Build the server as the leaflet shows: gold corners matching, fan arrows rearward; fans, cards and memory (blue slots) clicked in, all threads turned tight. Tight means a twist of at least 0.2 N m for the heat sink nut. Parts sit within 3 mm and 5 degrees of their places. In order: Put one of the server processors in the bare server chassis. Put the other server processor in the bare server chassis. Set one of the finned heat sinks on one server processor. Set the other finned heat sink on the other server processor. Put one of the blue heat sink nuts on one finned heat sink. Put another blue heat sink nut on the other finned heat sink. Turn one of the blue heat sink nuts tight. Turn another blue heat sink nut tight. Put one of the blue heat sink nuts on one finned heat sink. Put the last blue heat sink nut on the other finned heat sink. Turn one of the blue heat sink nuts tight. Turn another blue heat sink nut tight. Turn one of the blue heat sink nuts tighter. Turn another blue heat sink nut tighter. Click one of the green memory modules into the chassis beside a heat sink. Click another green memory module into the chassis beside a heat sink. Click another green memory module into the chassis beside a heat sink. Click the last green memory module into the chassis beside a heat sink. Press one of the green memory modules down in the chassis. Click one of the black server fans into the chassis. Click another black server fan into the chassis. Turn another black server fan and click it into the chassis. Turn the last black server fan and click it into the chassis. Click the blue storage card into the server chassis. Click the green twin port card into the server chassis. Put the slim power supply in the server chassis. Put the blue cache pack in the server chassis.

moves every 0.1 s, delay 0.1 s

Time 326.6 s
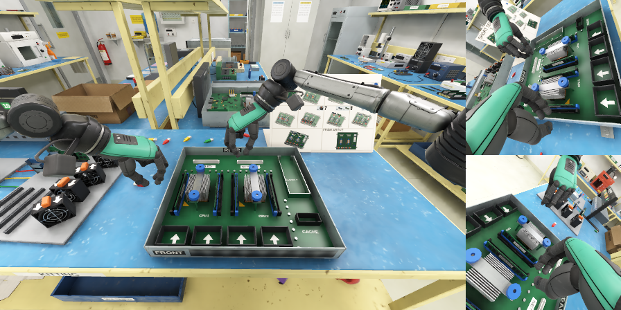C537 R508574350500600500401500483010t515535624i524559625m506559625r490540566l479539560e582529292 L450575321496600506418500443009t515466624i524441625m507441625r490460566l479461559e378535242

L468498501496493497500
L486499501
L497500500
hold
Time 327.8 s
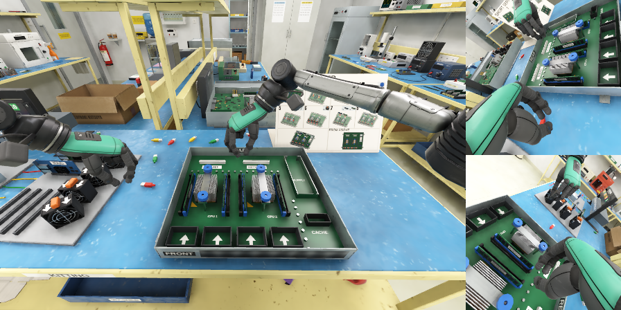C537 R508574350500600500401500483010t515535624i524559625m506559625r490540566l479539560e581529291 L436574321500600500424500435009t515466624i524441625m507441625r490460566l479461559e375535234

B503548500
B503553500
B503557500
B503560500
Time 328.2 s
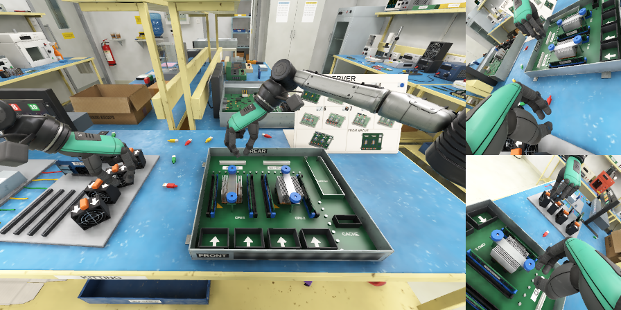C537 R508574350500600500401500483010t515535624i524559625m506559625r490540566l479539560e581529292 L436574321500600500424500435009t515466624i524441625m507441625r490460566l479461559e375535234

B504563500
B504565500
B504567500
B504567500
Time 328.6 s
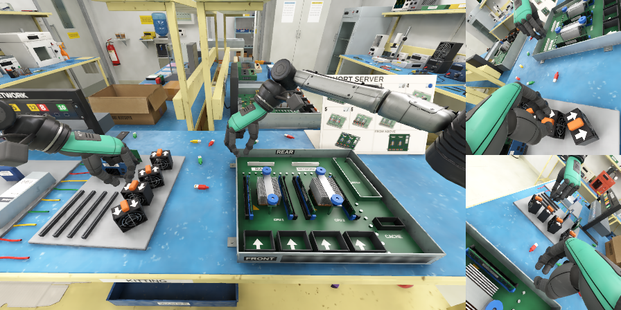C537 R508574350500600500401500483010t515535624i524559625m506559625r490540566l479539560e582529292 L436574321500600500424500435009t515466624i524441625m507441625r490460566l479461559e376535234

B504566500
B504564500
B504562500
B503559500
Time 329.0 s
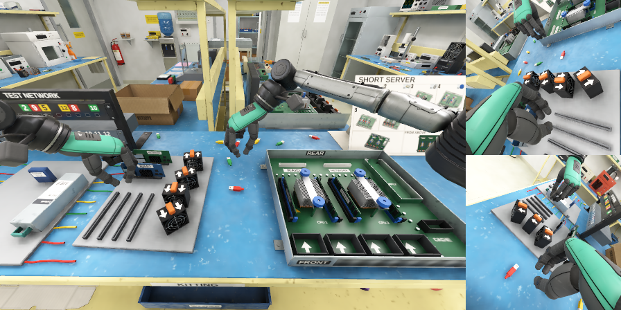C537 R508574350500600500401500483010t515535624i524559625m506559625r490540566l479539560e582529292 L436574321500600500424501435009t515466624i524441625m507441625r490460566l479461559e376535234

B503555500
B503550500
B503544500
B502538500
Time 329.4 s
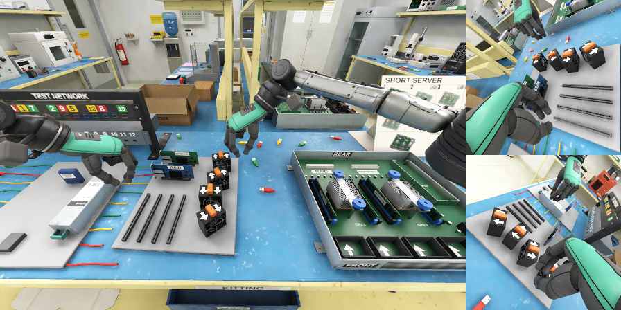C537 R508574350500600500401500483010t515535624i524559625m506559625r490540566l479539560e582529292 L436574321501600500424501435009t515466624i524441625m507441625r490460566l479461559e376535234

B502532500
B502526500
B501518500
B500510500
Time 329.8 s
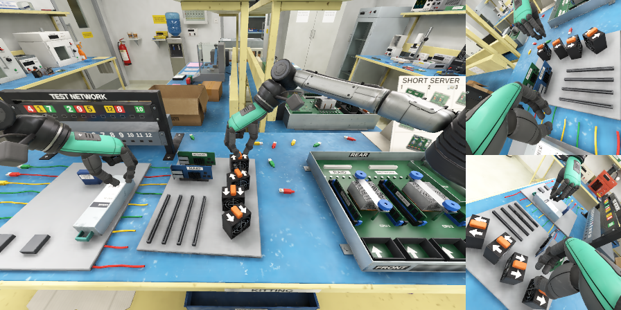C537 R508574350500600500401500483010t515535624i524559625m506559625r490540566l479539560e582529292 L436574321501600500424501435009t515466624i524441625m507441625r490460566l479461559e376535234

hold
hold
hold
hold
